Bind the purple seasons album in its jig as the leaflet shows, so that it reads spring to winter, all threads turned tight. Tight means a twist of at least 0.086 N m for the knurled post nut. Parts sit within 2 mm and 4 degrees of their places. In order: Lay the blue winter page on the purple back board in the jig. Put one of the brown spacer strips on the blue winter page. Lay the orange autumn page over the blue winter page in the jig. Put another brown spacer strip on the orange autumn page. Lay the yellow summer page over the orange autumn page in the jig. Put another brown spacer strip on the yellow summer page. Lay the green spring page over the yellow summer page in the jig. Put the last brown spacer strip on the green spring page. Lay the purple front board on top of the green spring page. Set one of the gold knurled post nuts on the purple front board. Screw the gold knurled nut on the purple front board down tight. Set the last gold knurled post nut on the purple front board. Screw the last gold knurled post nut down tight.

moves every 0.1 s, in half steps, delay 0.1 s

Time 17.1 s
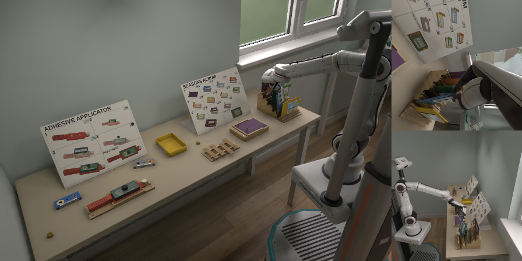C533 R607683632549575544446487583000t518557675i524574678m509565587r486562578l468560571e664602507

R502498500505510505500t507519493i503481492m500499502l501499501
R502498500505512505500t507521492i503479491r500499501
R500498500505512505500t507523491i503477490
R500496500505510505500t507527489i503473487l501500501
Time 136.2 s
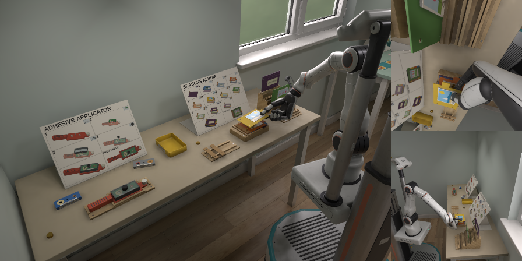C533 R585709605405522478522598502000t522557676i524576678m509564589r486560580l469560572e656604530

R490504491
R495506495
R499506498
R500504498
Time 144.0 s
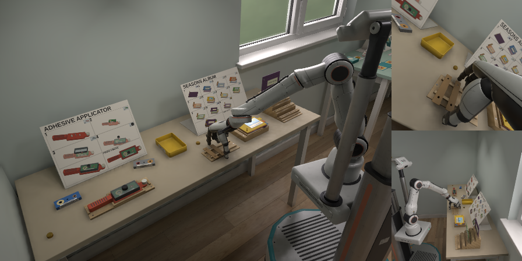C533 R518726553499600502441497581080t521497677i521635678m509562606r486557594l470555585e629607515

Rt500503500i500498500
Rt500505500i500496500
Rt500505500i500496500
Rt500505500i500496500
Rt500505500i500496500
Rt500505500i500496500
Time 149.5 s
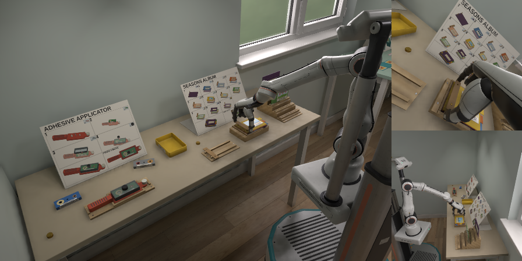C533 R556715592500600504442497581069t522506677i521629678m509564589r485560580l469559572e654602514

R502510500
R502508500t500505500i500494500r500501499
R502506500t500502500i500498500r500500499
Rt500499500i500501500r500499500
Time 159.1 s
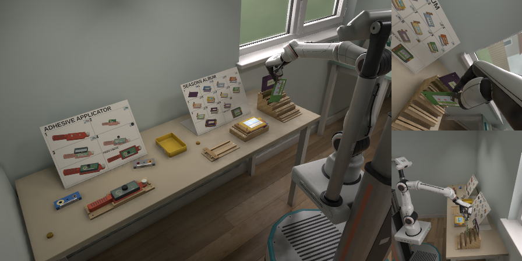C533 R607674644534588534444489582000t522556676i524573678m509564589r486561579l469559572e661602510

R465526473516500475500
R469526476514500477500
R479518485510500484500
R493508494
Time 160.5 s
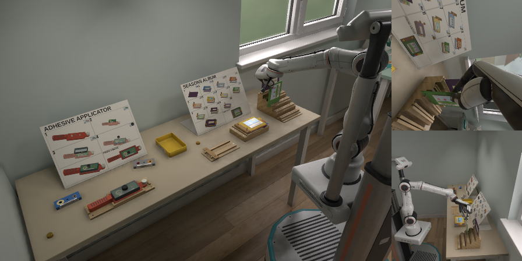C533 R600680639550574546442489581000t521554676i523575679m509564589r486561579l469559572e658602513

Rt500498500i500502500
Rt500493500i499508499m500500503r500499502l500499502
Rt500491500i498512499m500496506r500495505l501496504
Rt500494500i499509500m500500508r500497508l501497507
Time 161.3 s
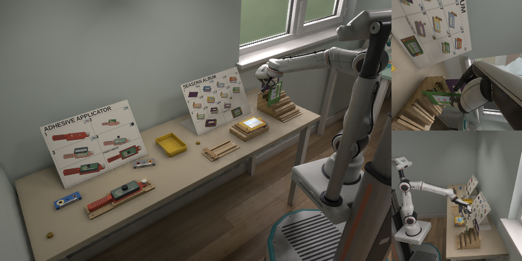C533 R600680639548575545442490580005t521547676i522586678m509560602r486557587l470556579e659602512

R522490511482500522500m500501502r500500503l500500502
R521486513481500528500r500500503l501500502
R521486513481500528500r500500503l501500502
R523488514481500528500r500500503l501500503
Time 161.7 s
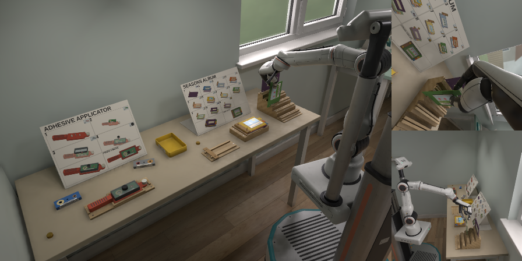C533 R604678642534587534443490582005t521548676i522586678m509562605r486557591l470556582e660602510

R523492514481500528500
R523494516481500528500
R521496515481500528500
R523496514480500530500
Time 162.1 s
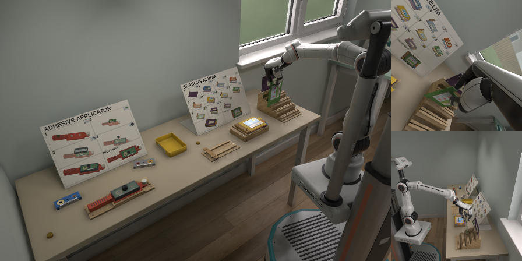C533 R607678644515597521445491583005t521548676i522585678m509562605r486557594l470556584e659602512

R523496514478500530500
R523498514479500528500
R521500515481500528500
R521500515481500528500
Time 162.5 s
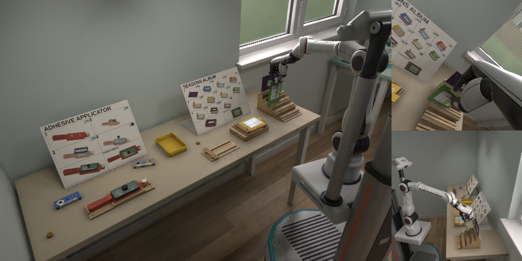C533 R611677647494600506447492584005t521548676i522585678m509562605r486557594l470556584e659602519

R521504513481500528500
R523508514479500528500
R523508514479500526500
R520508513482500524500
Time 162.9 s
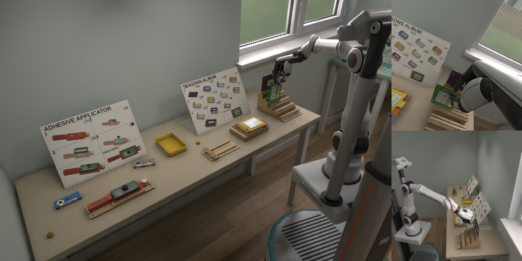C533 R615679649474596491448494585005t521548676i522585678m509562605r486557594l470556584e659604529

R511504507
R504500501497502505500
R501498496
hold
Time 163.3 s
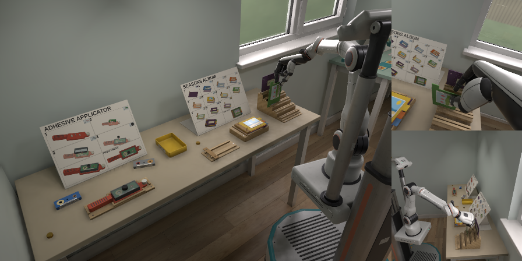C533 R616679651465592485449495586005t521548676i522585678m509562605r486557594l470556584e660604533

hold
R498506493502500500500
R496512489504500501500
R497514487504500501500
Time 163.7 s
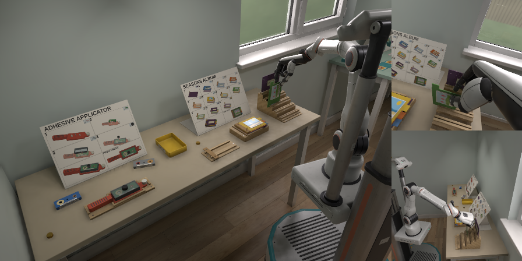C533 R616680650464592485449494586005t521548676i522585678m509562605r486557594l470556584e660604532

R497512487504502501500
R498508491
hold
hold
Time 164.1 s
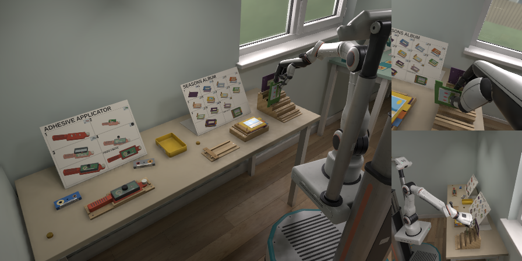C533 R615683648464592488450492586005t521548676i522585678m509562605r486557594l470556584e660604529

Rt500502500i500498500
Rt500504500i500496500
Rt500504500i500496500
Rt500504500i500496500
Rt500504500i501496500
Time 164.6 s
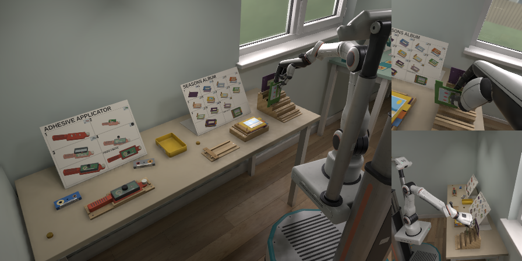C533 R615683648464592488450492586000t521551676i523582678m509562605r486557594l470556584e660604529

Rt500504500i501495500
Rt500504500i501495500
Rt500500499i500499500
Rt501514495i502486494m500500498r500500498l500500499
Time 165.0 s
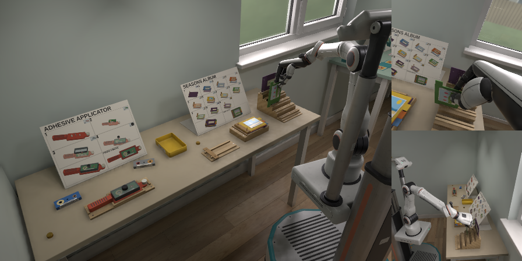C533 R615683648464592488450492586000t521554677i523578679m509562605r486557594l470556584e660604530

Rt503529488i505472487m500499495r500500496l500500496
R500496498t505539482i507463480r500500496l501500496
R499486498i507464481m500500495r500500496l501501496
R493474494t505537483m500500495r500500496l501501496
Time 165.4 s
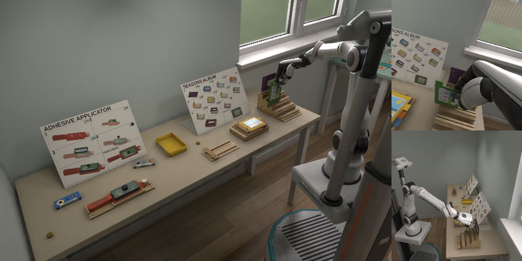C533 R615683648464592488450492586000t521556676i524576677m509561601r486557590l470556580e660604529

R478470482r500500496
R460472468m500500496r500501496l500501497
R443478455m500500496r500501496l500501497
R436486450498502501500
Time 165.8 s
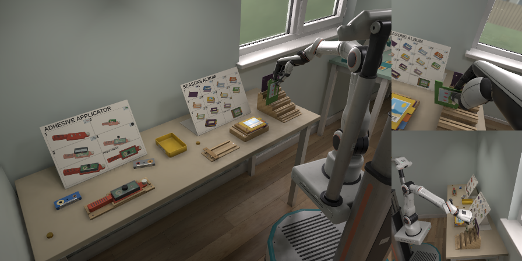C533 R608677644464592488450492586000t521557676i524576678m509561595r486558585l470557576e659602523

R445492454491506502500m500500496r499501496l500501497
R465498465483512504500
R483502477476518505500m500501497r499502498l500501498
R495508485472522506500
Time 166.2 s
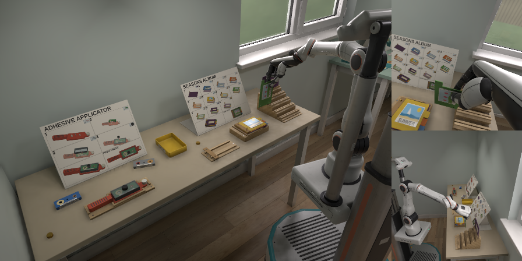C533 R598676634461590482456499590000t521557676i524576678m509562591r486559581l469559573e659602518

R501508488470522505500m500502498r500502499
R501508488470522505500
R501508488470524505500
R501510486470524503500
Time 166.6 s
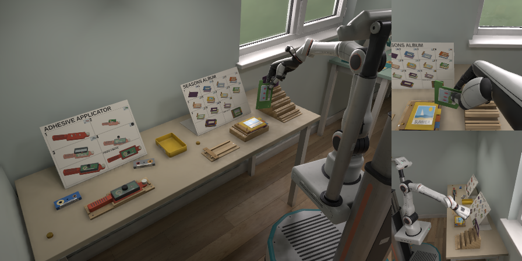C533 R597678631453583471472518594000t521557676i524576678m509564589r486560580l469559572e659602520

R501510486470522503500
R501508486470522503500
R503508488470522503500
R501510486472522504500
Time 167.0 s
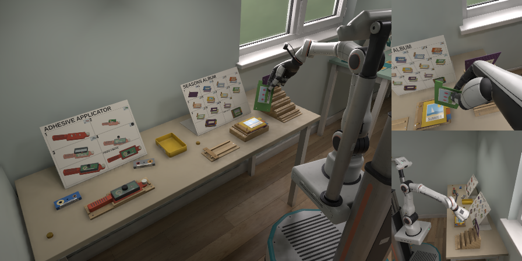C533 R597679628444574462489539592000t521557676i524576678m509564589r486561580l469559572e658602521

R501510486470522505500
R502510484470522505500
R501510486470522503500
R502512484470522503500
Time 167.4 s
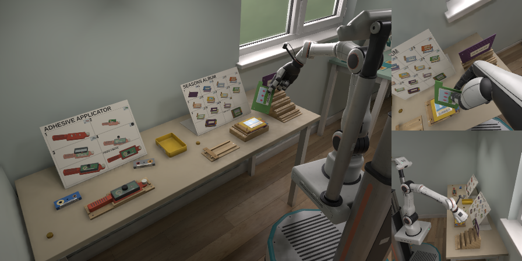C533 R596682625434562458503558581000t521557676i524576678m509564589r486561580l469559572e658603523

R502516484470524505500
R502524484470522505500
R500534484470522505500
R502540484470522503500
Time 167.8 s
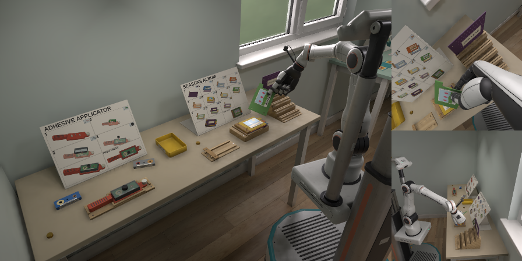C533 R596685621424550458514575565000t521557676i524576678m509564589r486561580l469559572e658603525

R502542482470522503500
R502544482472522504500
R500544484472524506500
R500544482470524505500
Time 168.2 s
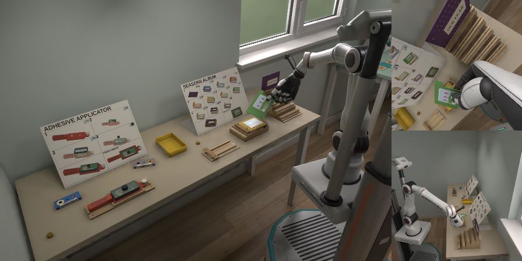C533 R595695618416538462521588543000t521557676i524576678m509564589r486561580l469559572e658604529

R502544482470522503500
R502544482470522503500
R500540484474522504500
R502536484477518503500
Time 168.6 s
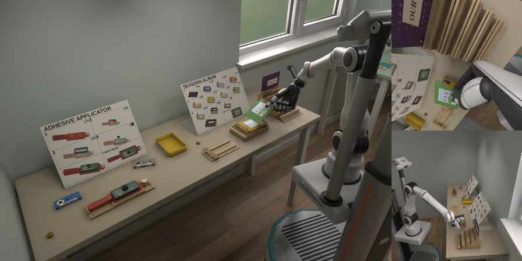C533 R595704615408527471523596518000t521557676i524576678m509564589r486561580l469559572e658605533

R501524488483512502500
R502514492489508502500
R501506496
R500502498498502500500
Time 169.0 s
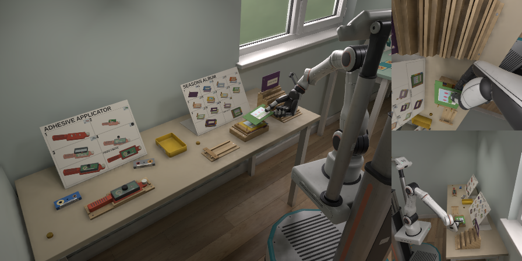C533 R594709613405523477522597505000t521557676i524576678m509564589r486561580l469559572e658605535

R500500498t506536483
hold
hold
hold
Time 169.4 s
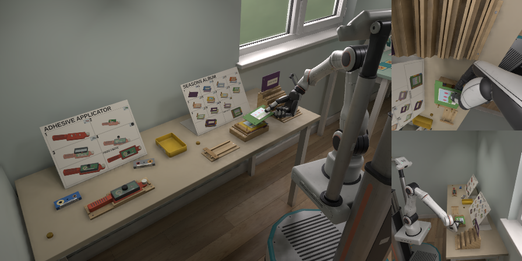C533 R595709613405523477522597505000t522557675i524576678m509564589r486561580l469559572e658605535

hold
hold
R502498499
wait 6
R488498491
R476498482498500500500
R467498474496500499500
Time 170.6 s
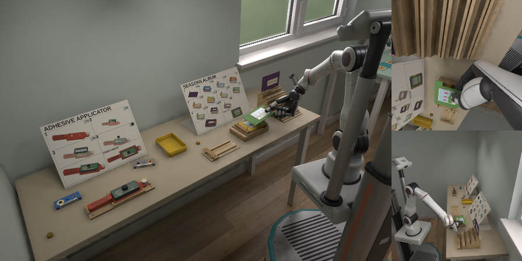C533 R593709612405523477522597505000t522557675i524576678m509564589r486561580l469559572e657605534

R466496471
R467496474498502500500
R473498477
R481500485498500500500
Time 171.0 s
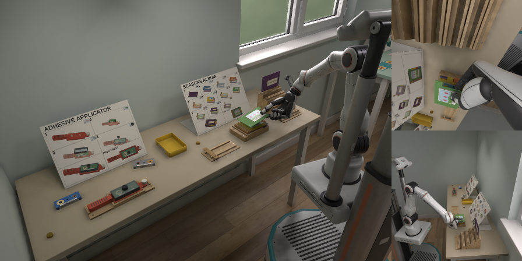C533 R585709606405523478523597502000t522557675i524576678m509564589r486561580l469559572e656604530

R488504489
R495506495
R499506498
R500506498
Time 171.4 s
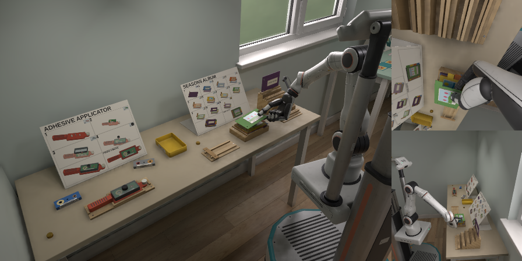C533 R583710604405523477523597502000t522557675i524576678m509564589r486561580l469559572e656604530

R500504498
R502504499
R502504500
R500500500502500499500
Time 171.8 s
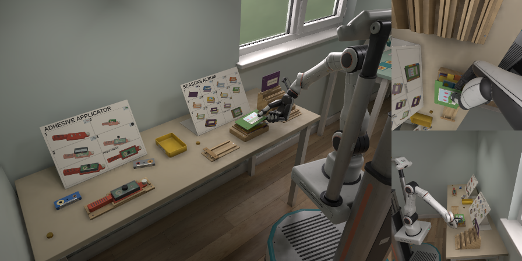C533 R583711604405523477523597502000t522557675i524576678m509564589r486561580l469559572e656604531

R500496498503500495500
R501496496504500493500
R499496498503500495500
R498498500503500497500
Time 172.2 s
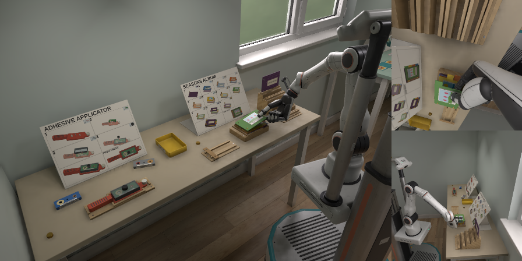C533 R583711604406527478527596504000t522557675i524576678m509564589r486561580l469559572e656604529

hold
hold
R502498499t505528489i505472487
Rt501510497i501490497
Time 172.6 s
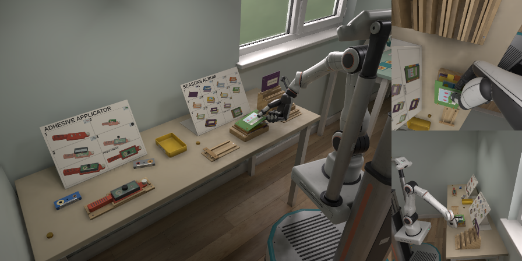C533 R582711604407528478528596505000t522557675i524576678m509564589r486561580l469559572e656604528

Rt500499500i501500500
Rt500499500i500501500
Rt500499499i500502499
Rt501499499i500502499
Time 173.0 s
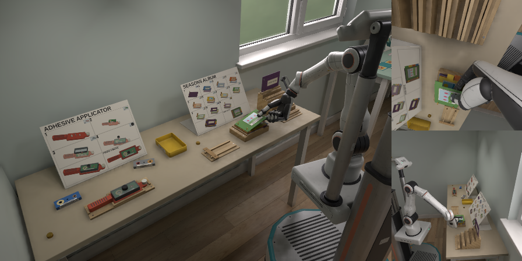C533 R582711604407528478528596505000t521554676i524578678m509564589r486561580l469559572e656604528

Rt501498500i500503500
hold
hold
R512498501
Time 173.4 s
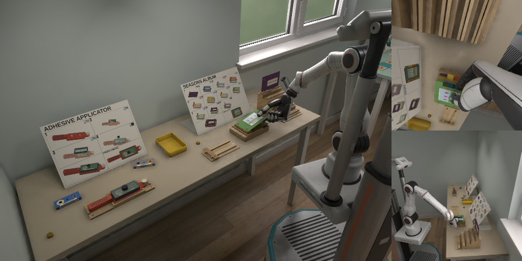C533 R582711604407528478528596505000t522552676i524581678m509564589r486561580l469559572e656604528

R524498504
R534498506r501500500l499500500
R535496506502500499500t500497500i500502500m500499503r501499502l500499502
R532492506505496497500t499491500i498509500r500498506l500499502
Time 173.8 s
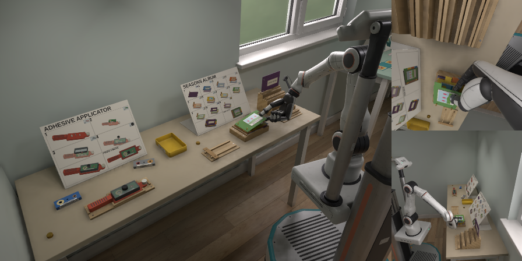C533 R588711605407528478528596505000t522552676i524582678m509564589r487560580l468559572e657603528

R526486504510490494500t499485500i498515500m500498510r499498505l501498507
R516476502516484494500t499482501i498518500m500499506r499498509l501499504
R505468497520478493500t500481501i499518500m500497507l501498508
R494466492523474491500t501481500i500518500m500498505r500499506
